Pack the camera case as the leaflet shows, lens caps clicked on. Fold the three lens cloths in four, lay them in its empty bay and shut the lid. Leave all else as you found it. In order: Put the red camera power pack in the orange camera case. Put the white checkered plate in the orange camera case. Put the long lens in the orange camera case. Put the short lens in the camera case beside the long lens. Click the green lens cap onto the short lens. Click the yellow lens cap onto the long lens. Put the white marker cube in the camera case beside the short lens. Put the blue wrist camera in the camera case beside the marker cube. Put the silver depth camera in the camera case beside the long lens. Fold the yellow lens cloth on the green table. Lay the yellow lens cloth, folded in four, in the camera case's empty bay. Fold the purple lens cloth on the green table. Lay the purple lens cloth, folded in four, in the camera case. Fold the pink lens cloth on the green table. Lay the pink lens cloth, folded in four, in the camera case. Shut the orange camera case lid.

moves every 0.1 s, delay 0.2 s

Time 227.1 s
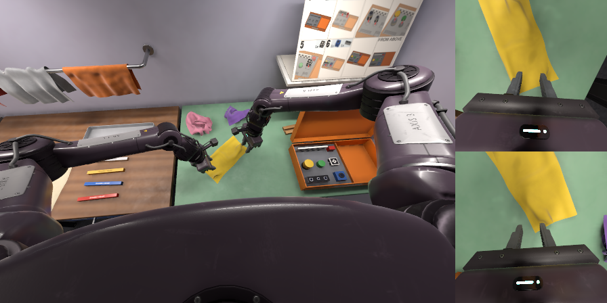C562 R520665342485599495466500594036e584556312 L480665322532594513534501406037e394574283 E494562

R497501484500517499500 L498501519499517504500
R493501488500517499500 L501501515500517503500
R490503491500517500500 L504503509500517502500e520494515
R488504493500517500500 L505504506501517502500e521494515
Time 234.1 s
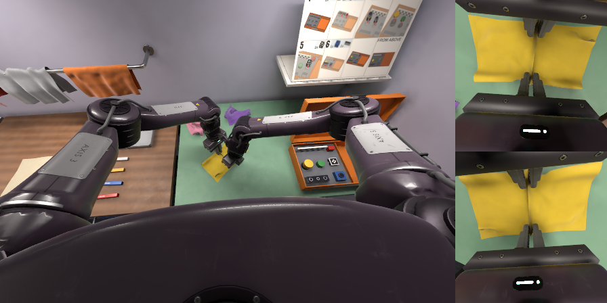C562 R503677328490599509568500573007e575574311 L487677342512599488431500427007e435569304 E494562

R501502499500500499495 L499502499500500500495
L499502499
hold
hold
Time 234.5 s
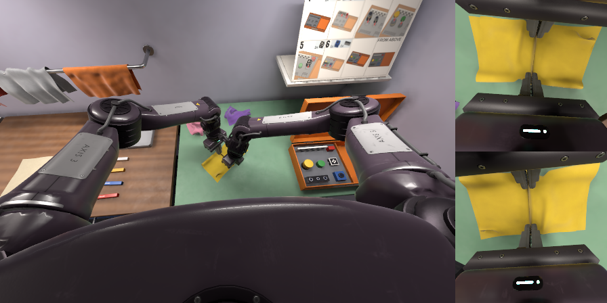C562 R503677328491599509568500573002e575574311 L488677342512599488431500427002e435569304 E494562

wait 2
R501493499 L499492499
R501484499 L499483499
R500478499 L499478499
R500479498 L499479498
R500487498 L498486499
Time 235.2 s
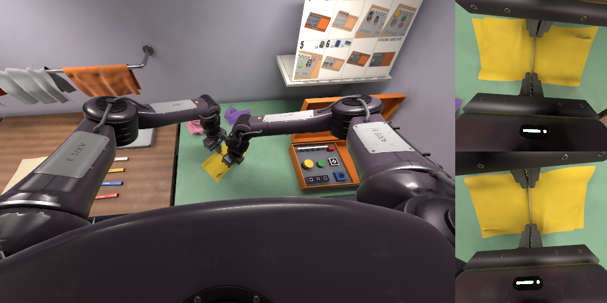C562 R503674327491599509568500573002e576572311 L488674342512599488431500427002e434567304 E494562

L499495499
R500499499
hold
hold
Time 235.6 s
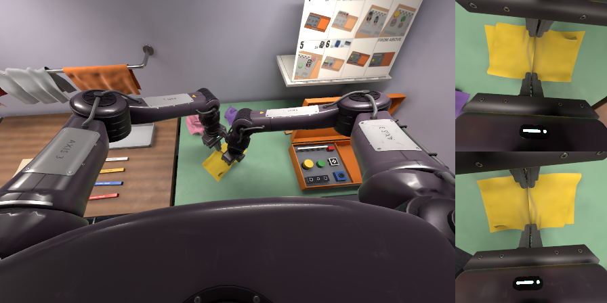C562 R503668327491599509568499573002e577570312 L487668342512599488431500427002e431564305 E494562

R502494500 L501494500
R503489502 L503488502
R504487503 L503486503
R504488503 L503488503
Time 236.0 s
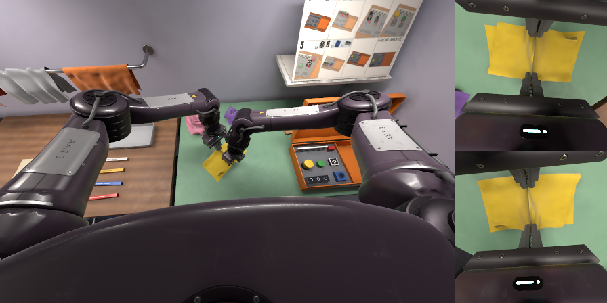C562 R503667327491599509568500573002e577569311 L488667342512599488431500427002e431564305 E494562

R503493502 L502492502
hold
hold
R499499498
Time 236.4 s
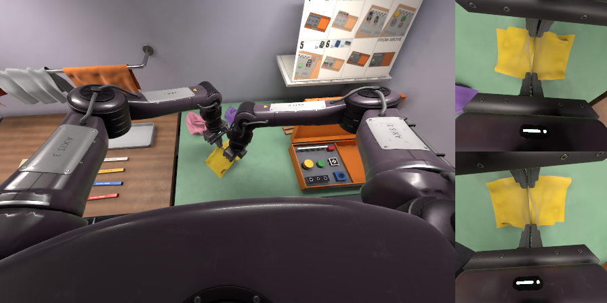C562 R505663329491599509568500573002e579567311 L489663344512599488431500427002e432561305 E494562

L499499498
R500499498500500500526 L499499498500500500526
hold
hold
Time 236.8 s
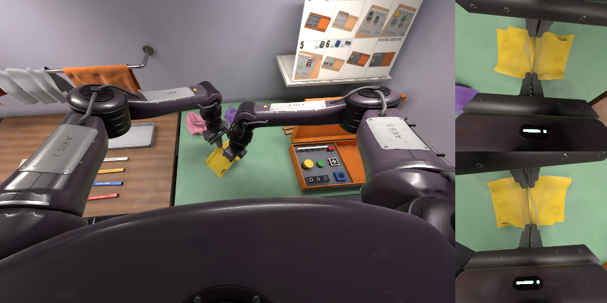C562 R505663329491599509568500573002e579567311 L489663344512599488431500427002e432561305 E494562

hold
hold
hold
hold
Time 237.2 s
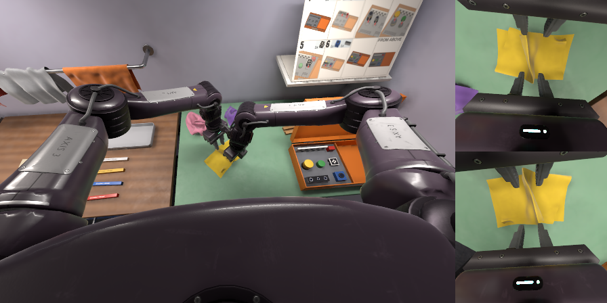C562 R505663329491599509568500573028e579567311 L489663344512599488431500427028e432561305 E494562

hold
R501489499 L499489500
R503480499500499500500e504487502 L498480501500499500500
R506485500500493500500 L496485497501492500500
R507496502500486500500 L494496491501485499500
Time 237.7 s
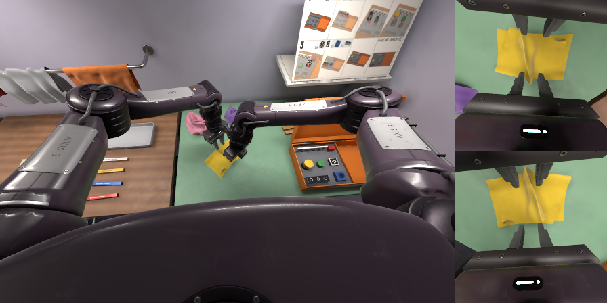C562 R505661329491599509568500573028e580566311 L489661344512599488431500427028e432560305 E494562

R508501503500482500500 L493501488500482499500
R508501504500482500500 L493501489500482500500
R508501504500482500500 L493501489500482500500
R509501503500482500500 L494501489500482500500
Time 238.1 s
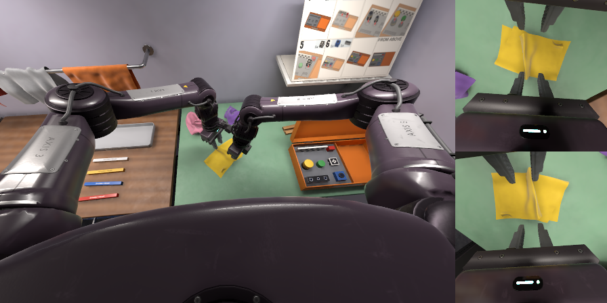C562 R508658330489599507554500584028e583562311 L487657342515599491446501416028e424560304 E494562

R510501503500482500500 L494501489500482500500
R509501503500482500500 L493501489500482500500e485504493
R509501503500483500500 L493501489500483500500e486504493
R509500503500483500500 L493501489500483500500e487505493
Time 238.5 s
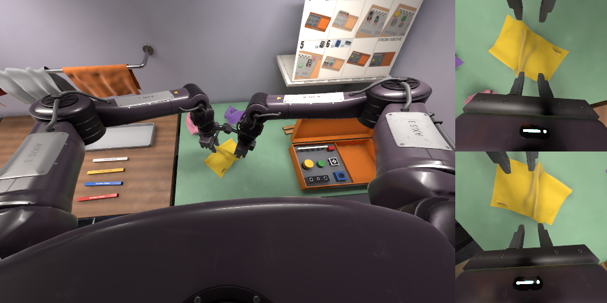C562 R512658332488599504529500596028e586560310 L484658337516599496471500404028e416563301 E494562

R509500503500482500500 L493502489500482499500e488506493
R508501504500482500500 L494502489500482499500
R504503505500483500500 L499502487500483500500
R501504507500484500500 L504504485500485501500
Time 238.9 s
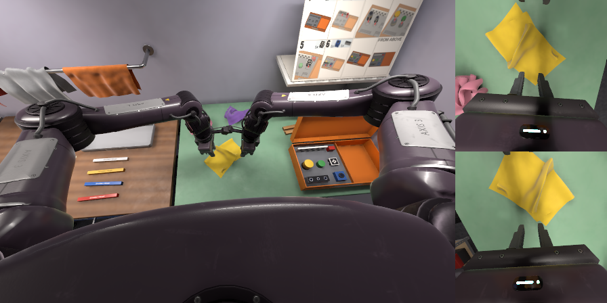C562 R516659334487599500502500600028e588558310 L481659333517598500498501400028e409565297 E494562

R500504508500484500500 L506504485500485500500
R500504508500484500500e488496506 L506505486500485500500
R500504508501484500500 L505505485500485500500
R500504508501484500500 L506505484499485500500
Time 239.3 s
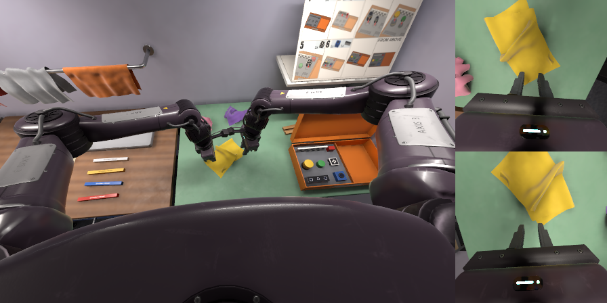C562 R517661337487599496476501597028e585558311 L482661327517599505523501403028e407569295 E494562

R499504507500484500500 L505504485499484500500
R500505508500484500500 L506504485500485501500
R500505509500484500500 L506505485500485501500
R500504508500484500500 L506505485500485500500
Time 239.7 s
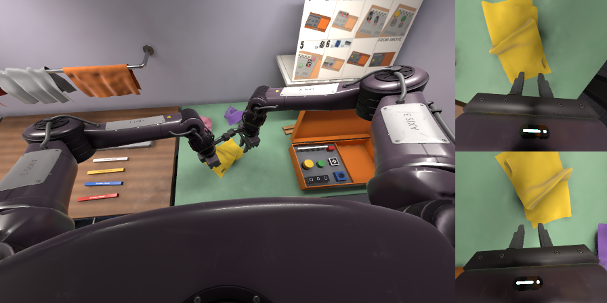C562 R517663341489599494453500588028e581556313 L485663321515599507545500411028e407573294 E494562

R500504508500484501500 L506504486500485500500
R500506507501485501500 L505506486500486500500e507507500
R500514504501491500500 L503515491500491500500e506507500
R500521500 L501522496
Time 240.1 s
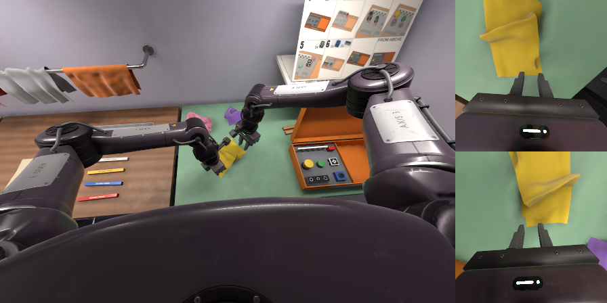C562 R517665345490599490433500574028e576556315 L487665315512599510565500424028e409577293 E494562

R500515499 L500515499
R499504499500500500500 L499504499
hold
hold
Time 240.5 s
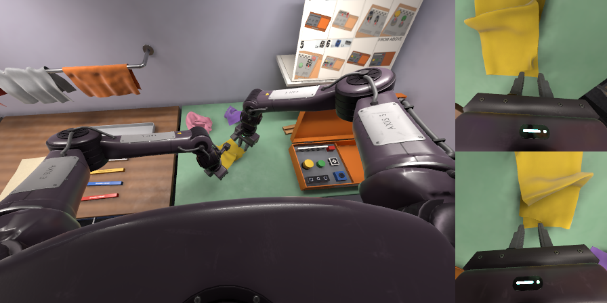C562 R518672346491599490427500568028e572559315 L488672313511599511571500429028e411580292 E494562

R501499499
hold
hold
R501500500
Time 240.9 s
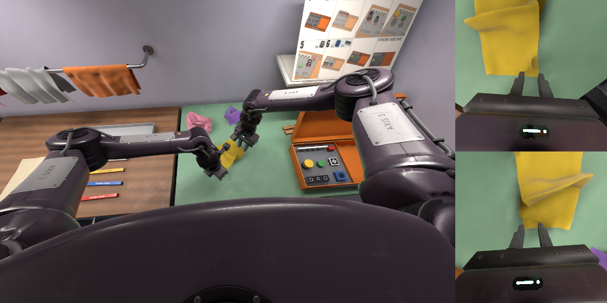C562 R517672346491599490427500568028e572560315 L488672313511599511570500429028e410580292 E494562

hold
R500499499
hold
hold
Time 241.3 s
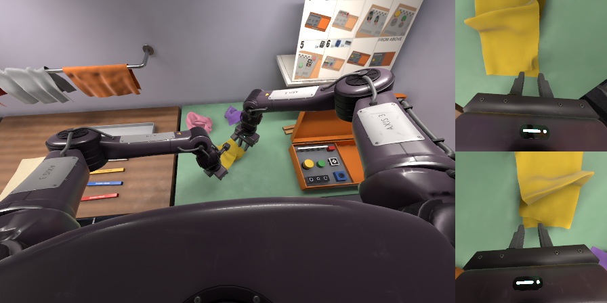C562 R518672347491599490427500568028e572560315 L488672313511599511570500429028e410580292 E494562

R500503498501500500497 L500503498499500502497
R500506498501500499500 L499507496498499503497
R501507498 L499508495497499503500
R500506499 L498507496497499502500
R500504499501500500500 L499504497
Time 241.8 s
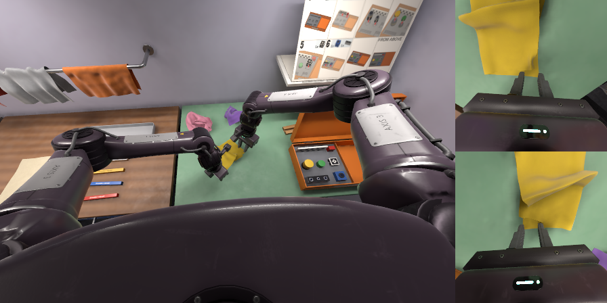C562 R518674346491599491427500568026e571560315 L488674312508599509571500430025e412581293 E494562

L499501499500500501500
hold
hold
hold
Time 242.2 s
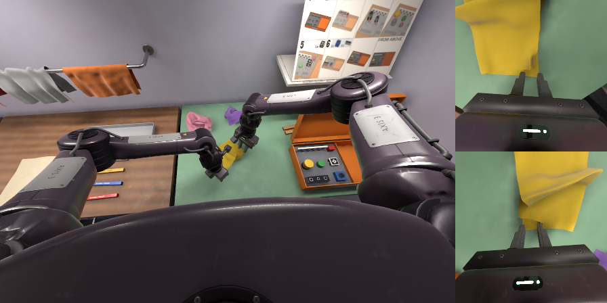C562 R518676346492599491427500568025e571562315 L487676312507600507571500430025e414582293 E494562

hold
hold
hold
R499499498
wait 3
R500500499 L500500499
R500501499 L500501499
R500501499 L500502498
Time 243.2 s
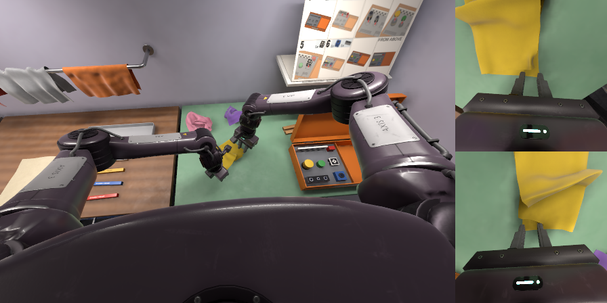C562 R518675346492599491427500568025e571562315 L487676312507600507571500430025e414582293 E494562

R500501499 L499502498
R500501499 L499502499
R500501499 L499502499
R500501499 L500502499
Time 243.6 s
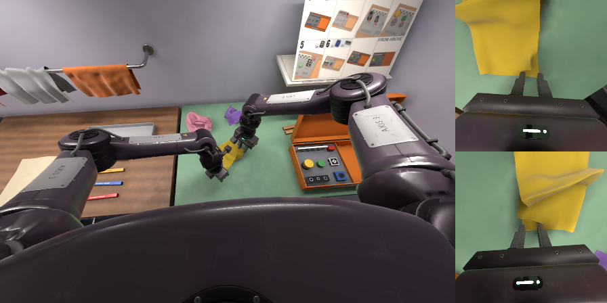C562 R518676346492599491427500568025e571562315 L488677311507600507571500430025e414582293 E494562

R500502499 L500502499
R500502499500500500490 L500503499500500500490
R500502499500500500490 L500502499500500500490
R500501499500500500490 L500502499500500500490
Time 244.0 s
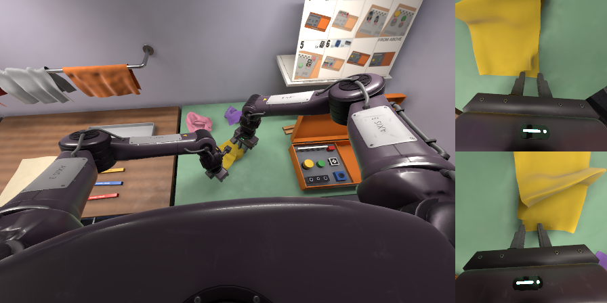C562 R518677346492599492427500568025e570563315 L487677312507600507571500430025e414583293 E494562

hold
hold
hold
hold
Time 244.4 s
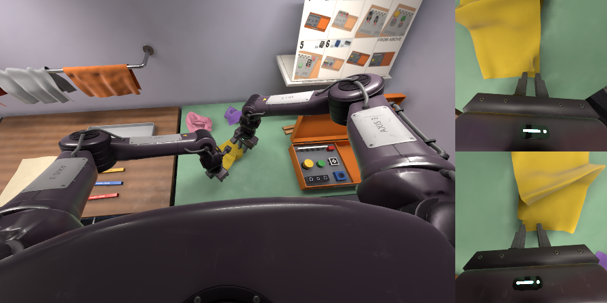C562 R517677347492599492427500568016e570563316 L488677312507600507571500430015e414583293 E494562

hold
R500502499500500500492 L499502499500500500492
R500501499500500500492 L499502499500500500492
R500501498500500500505 L499502499500500500492
L499502499500500500496
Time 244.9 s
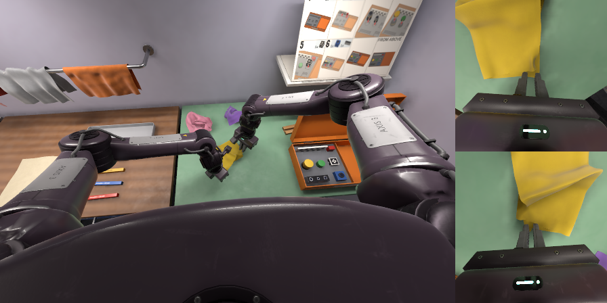C562 R517677347491599492427499568005e570563316 L488677312507599507571500430015e414583293 E494562

hold
hold
R500502499500500500497
hold
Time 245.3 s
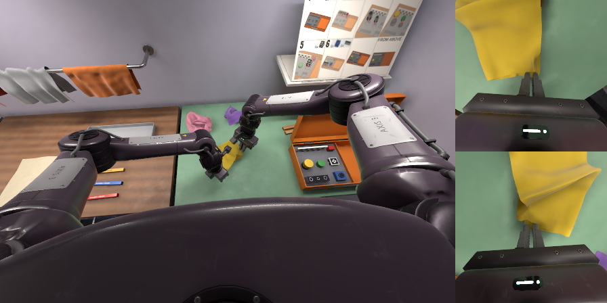C562 R517677347491599492427499568009e570563316 L488677312507599507571500430005e414583293 E494562

R501501498
R501501498500500500509
hold
hold
hold
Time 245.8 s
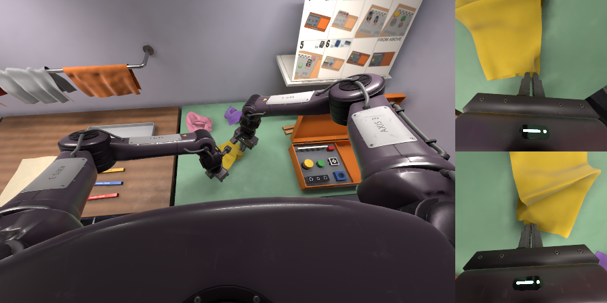C562 R517677347491599492427499568003e571563315 L488677312507599507571500430008e414583293 E494562

hold
R500501499499500499495 L499502499500500501495
hold
R500502499500500500500
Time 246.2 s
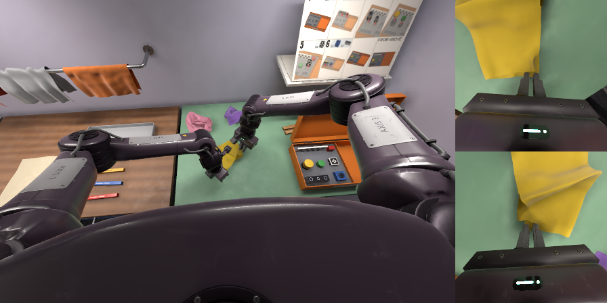C562 R517677347491599492427499568008e571563315 L488677312507599507571500430008e414583293 E494562

hold
R501501498
hold
hold
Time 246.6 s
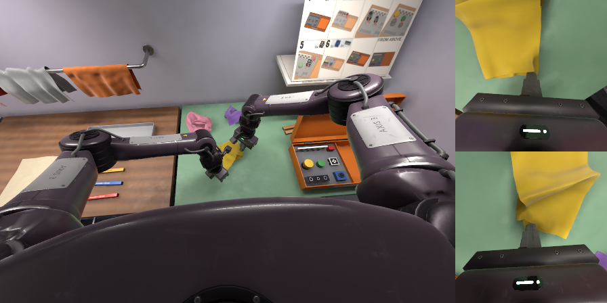C562 R517677347492599492427500568000e570563316 L488677312507600507571500430000e414583293 E494562

R500502499
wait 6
R500501499
hold
hold
R500502499
hold
hold
hold
hold
hold
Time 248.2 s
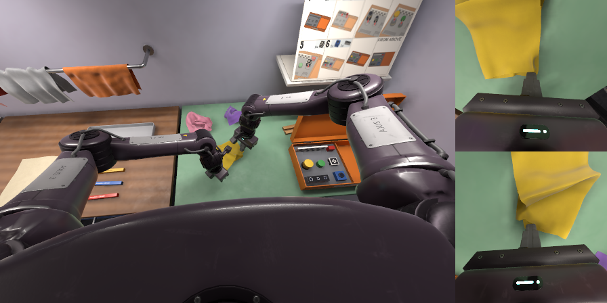C562 R517677347492599491427500568000e570563316 L488677312507600507571500430000e414583293 E494562

R501501499
hold
R500502499
hold
hold
hold
hold
hold
R500501499
hold
hold
R500502498
hold
hold
hold
hold
hold
hold
hold
R500501499
hold
R500502499
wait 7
R501497499 L498498499
R501492500 L498493498
R501488501 L499489498
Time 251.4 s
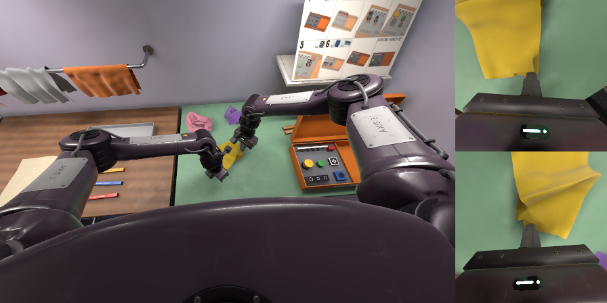C562 R517677347492599491427500568000e570563316 L488677312507600507571500430000e414583293 E494562

R502487500 L499487498
R502488499 L498487498
R501489500 L498489497
R500493499 L499494498
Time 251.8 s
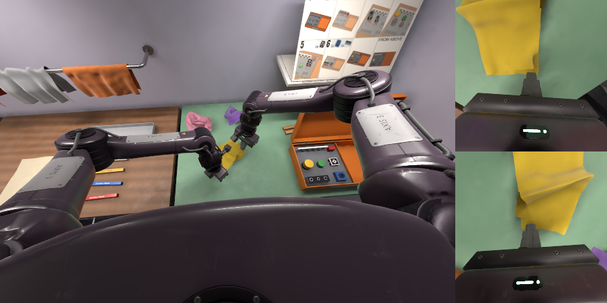C562 R518673347492599491427500568000e572560315 L487673311507600507571500430000e413581293 E494562

R500497499
hold
hold
R496500496500506501540 L501499506501497499540
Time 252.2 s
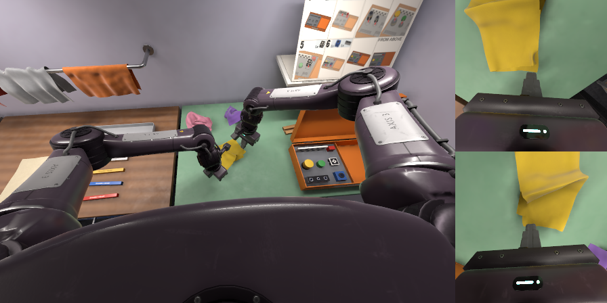C562 R518670347492599491427500568000e573559315 L486670311507600507571500430000e412580293 E494562

R492500492499513501500 L502499513502494498500
R491500490498515501500 L502499515502493498500
R490500491499515502500 L502500515503494498500
R490500492499515502500 L502500515503494497500
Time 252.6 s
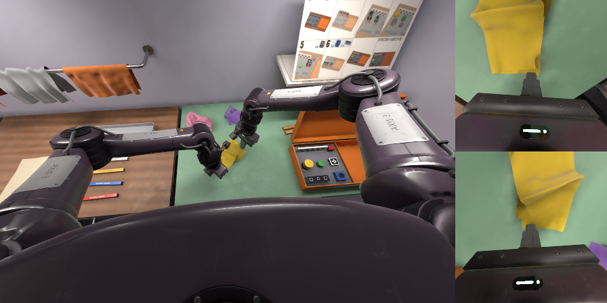C562 R517670346490599492434500575002e574560315 L487670314508599509574500433000e412580293 E494562

R491500492499514502500 L501499514502494498500
R495499494499509501500 L501499508501496499500
L501499502
hold
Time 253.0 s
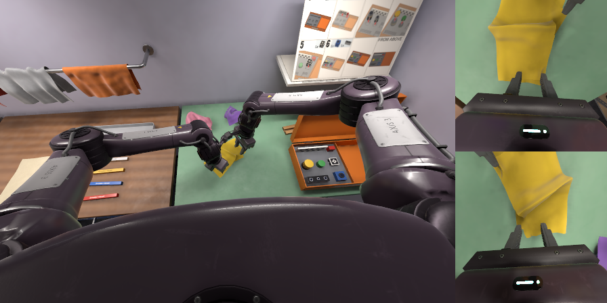C562 R512670342485599493454500589040e577563313 L488670321510599513581500441040e412581293 E494562

R500500499
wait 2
R499504499500501500500 L499504500
R498508500501502500500 L499509500501500500500
R498510500501502500500 L499511500
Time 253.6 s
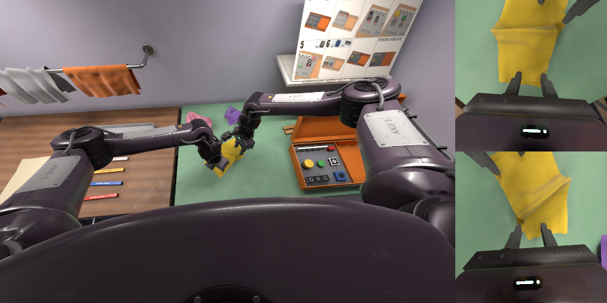C562 R512670342485599492455500589040e577563313 L488670321510599513581500441040e412581293 E494562

R499509500500502500500 L499509500e501501500
R499506499 L499506499e501499501
hold
hold
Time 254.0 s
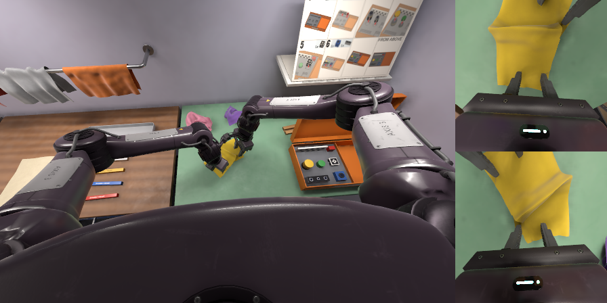C562 R512675342485599493457500590040e575566313 L488675322510599514581500441040e413582293 E494562

hold
hold
R500501499 L500501500
R500502499 L500502500
R500503499 L500502499
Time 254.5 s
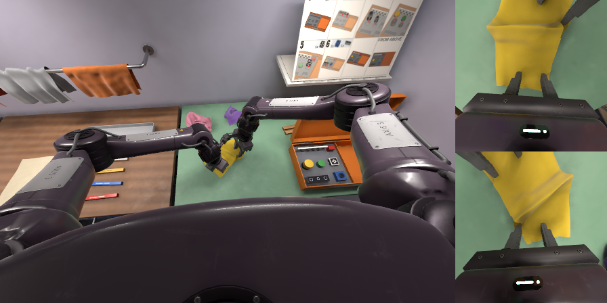C562 R511675343485599493457500590040e575566313 L488675322510599514581500441040e413582293 E494562

R500502499 L500502499
R500502498
R500503499 L499501499
R500503499 L499501499
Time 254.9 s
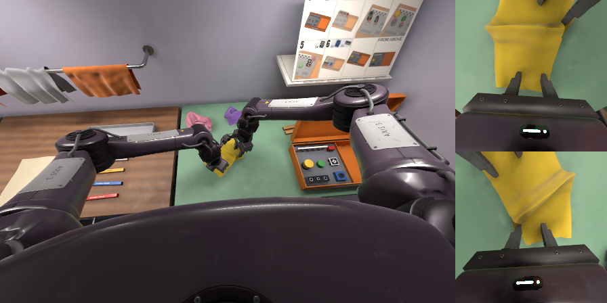C562 R511677342485599493457500590040e574567313 L488676322510599514581500441040e413582293 E494562

R500503498500500500490 L499501499500500500490
R500503499500500500490 L500501499500500500490
R500503499500500500490 L500502499500500500490
hold
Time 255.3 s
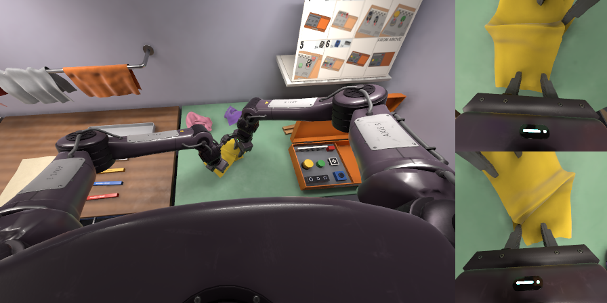C562 R511677343485599493457500590040e574567314 L488677322510598514581500441040e413583293 E494562

L499502499
R500502498500500500503 L499502499500500500503
R500502498500500500495 L499502499500500500495
hold
hold
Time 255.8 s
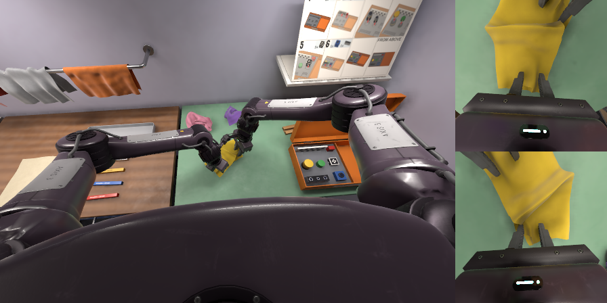C562 R511677343485599493457500590030e574567314 L488677322511598514581500441030e413583293 E494562

hold
R501503498
R501503499
R501502499500500500492 L499502499500500500493
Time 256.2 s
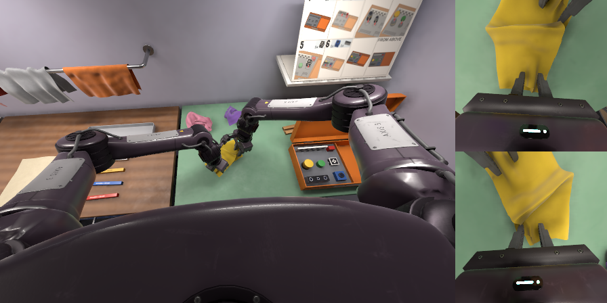C562 R511677343485599493457500590026e574567314 L488677322511598514581500441025e413583293 E494562

hold
R501503499
hold
R501503498500500500494 L499502499500500501493
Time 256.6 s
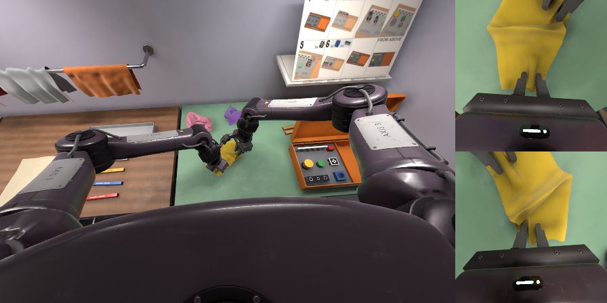C562 R511677343485599493457500590018e574567314 L488677322511598514581500441018e413583293 E494562

hold
hold
hold
R501503498500500500495 L499502499500500500496
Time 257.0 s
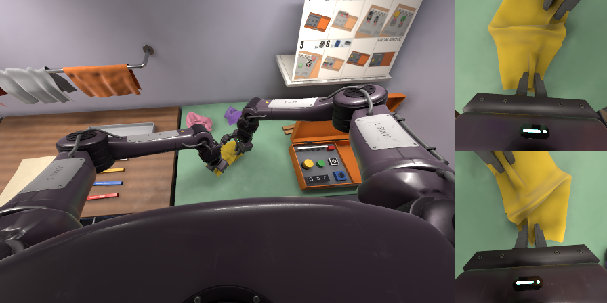C562 R511677343484599493457499590013e574567314 L488677322510598514581500441012e413583293 E494562

hold
hold
hold
L499503499500500500495
hold
